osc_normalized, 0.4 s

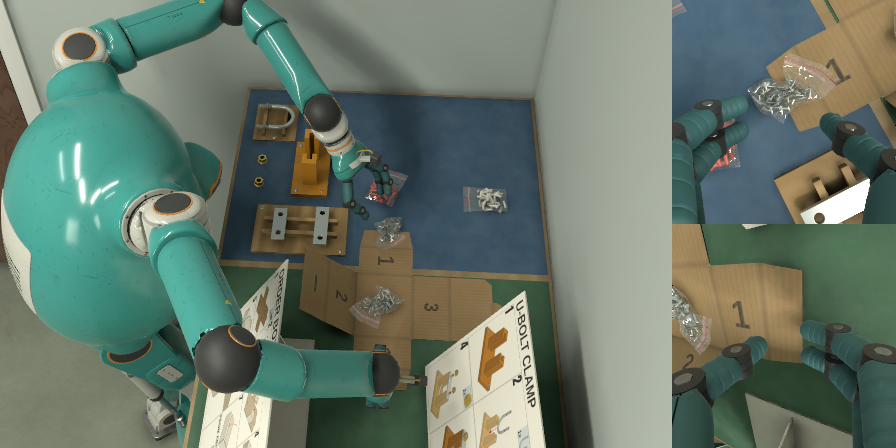R 288 -488 49, 26 38 -88, -48 -75 -47, 25, tips 0 -22 145, 12 20 147, -12 21 147. L 477 -139 88, 28 -41 -87, -88 -46 -7, 56, tips 0 37 145, 12 -36 146, -12 -36 147. Base. Camera -184 -1197 1557, 30 55 -78, 88 -48 0

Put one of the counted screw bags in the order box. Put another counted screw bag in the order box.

[0.000, 0.000, 0.000, 0.000, 0.000, 0.000, 0.59, 0.000, 0.000, 0.000, 0.000, 0.000, 0.000, 0.000, 0.000, 0.000, 0.083, -0.090, -0.281, -0.003, -0.003, -0.001, 0.11, 0.000, 0.000, 0.000, 0.000, 0.000, 0.000, 0.000, 0.000, 0.000, 0.000, 0.000, 0.000]
